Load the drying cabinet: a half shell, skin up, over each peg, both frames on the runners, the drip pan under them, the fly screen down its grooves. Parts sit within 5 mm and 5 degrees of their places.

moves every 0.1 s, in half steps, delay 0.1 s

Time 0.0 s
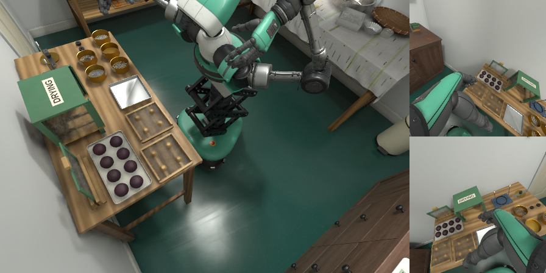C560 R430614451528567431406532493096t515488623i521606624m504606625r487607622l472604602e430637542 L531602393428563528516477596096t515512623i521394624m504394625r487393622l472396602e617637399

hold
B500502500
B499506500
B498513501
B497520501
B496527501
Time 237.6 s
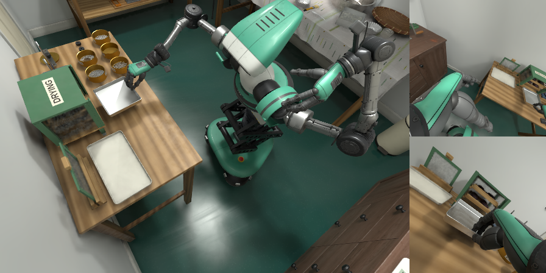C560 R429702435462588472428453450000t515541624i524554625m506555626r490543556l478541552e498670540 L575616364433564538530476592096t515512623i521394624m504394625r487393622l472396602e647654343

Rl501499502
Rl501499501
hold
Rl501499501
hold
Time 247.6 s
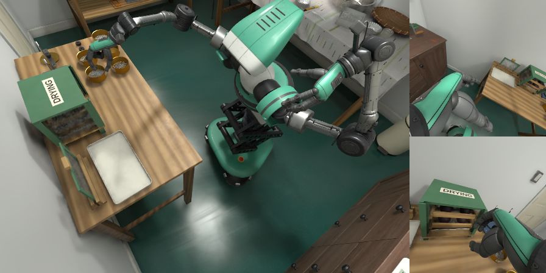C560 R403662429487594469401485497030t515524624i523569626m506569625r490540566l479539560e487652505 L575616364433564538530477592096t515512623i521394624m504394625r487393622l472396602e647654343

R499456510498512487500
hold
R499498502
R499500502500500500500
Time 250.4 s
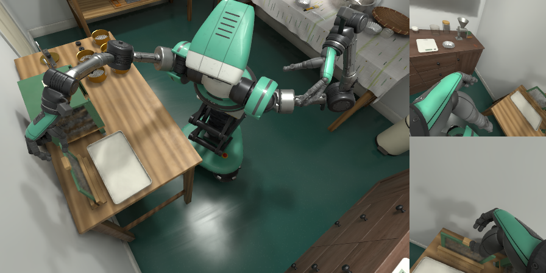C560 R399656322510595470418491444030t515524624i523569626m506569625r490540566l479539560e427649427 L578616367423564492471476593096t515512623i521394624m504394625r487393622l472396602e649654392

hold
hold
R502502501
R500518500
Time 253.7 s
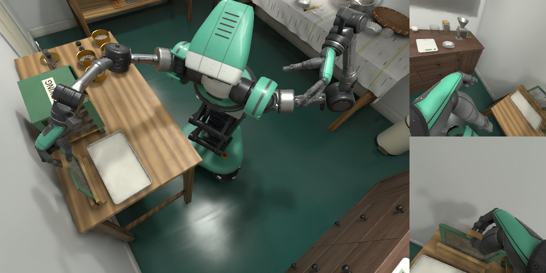C560 R399666321511595470418491444011t515531624i524557626m506557625r490540561l479540555e424653429 L578616367423564492471476593096t515512623i521394624m504394625r487393622l472396602e649654392

R510424514
R518412523r500501497l500501498
R528404537
R533402545500498500500
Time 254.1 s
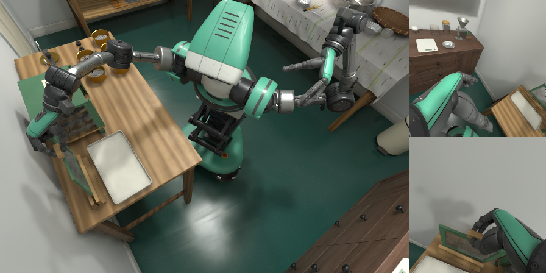C560 R402647326510595469418490444011t515531624i524557626m506557625r490541558l479541553e427647429 L578616367423564492471476593096t515512623i521394624m504394625r487393622l472396602e649654392

R538402549m500494497r499501498l500501498
R536402548501498498500
R536402548
R536402550r500502499
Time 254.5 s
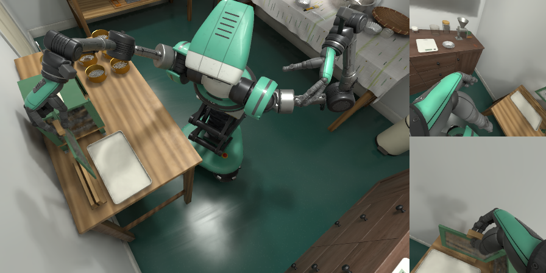C560 R410628336511595469418491443011t515531624i524557626m506558625r490542556l478542551e431639431 L578616367423564492471476593096t515512623i521394624m504394625r487393622l472396602e649654392

R532406555500498500500
R523412563
R503436579
R479462594
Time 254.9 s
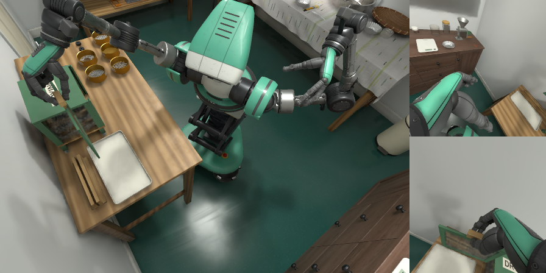C560 R413613347511595469419491443011t515531624i524557626m506558625r490543556l478542551e436632435 L578616367423564492471476593096t515512623i521394624m504394625r487393622l472396602e649654392

R458488604
R451500606e463516578
R449504605
R452504604
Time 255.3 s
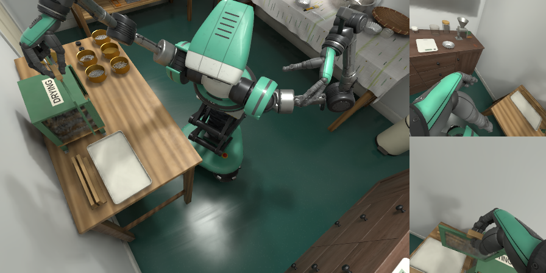C560 R404612368511594469418491443011t515531624i524557626m506558625r490543556l478542551e428635450 L578616367423564492471476593096t515512623i521394624m504394625r487393622l472396602e649654392

R452504604
R450504603e476530551
R450504603e481530544
R451506602e487526544
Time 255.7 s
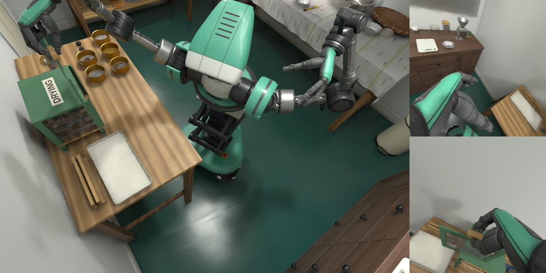C560 R394613388511594469419491443011t515531624i524557626m506558625r490543556l478542551e423641461 L578615367423564492471477593096t515512623i521394624m504394625r487393622l472396602e649654392

R455504595t504518495i497488496m500494498e491522539
R462502580e492518525
R477500549
hold
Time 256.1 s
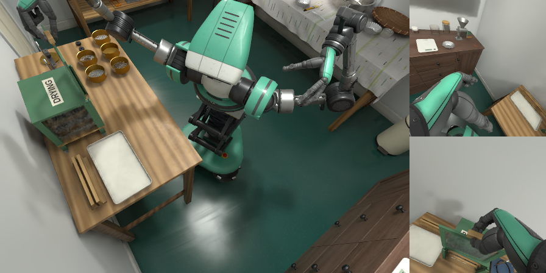C560 R386614404511594469418491443011t515531625i523557626m506558625r490543556l478542551e421645467 L578615368423564492471477593096t515512623i521394624m504394625r487393622l472396602e649654392

R500500500
hold
hold
Rt503518494i498490496l501499502
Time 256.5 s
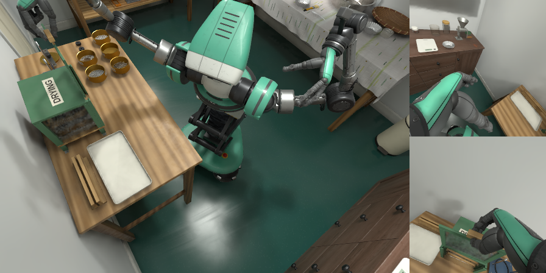C560 R386614404511595469418491443011t515531625i523557626m506558625r490543556l478542551e421645467 L578616367423564492471476593096t515512623i521394624m504394625r487393622l472396602e649654392

hold
hold
Rl501499501
hold
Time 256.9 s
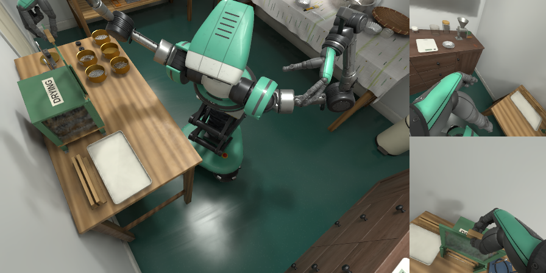C560 R386614404511595469418491443011t515532624i523557626m506558625r490543556l479540553e421645467 L578616367423564492471476593096t515512623i521394624m504394625r487393622l472396602e649654392

Ri499491497l501499501
hold
hold
hold
R497504508499502497500
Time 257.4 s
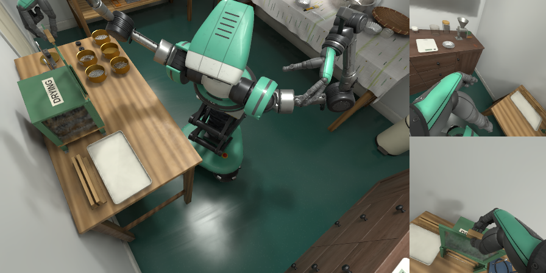C560 R386614404511595469418491443011t515532624i524557626m506558626r490543556l479540553e421645467 L578616367423564492471476593096t515512623i521394624m504394625r487393622l472396602e649654392

R495508515497506497500
R495510515
R497508509499504497500
hold
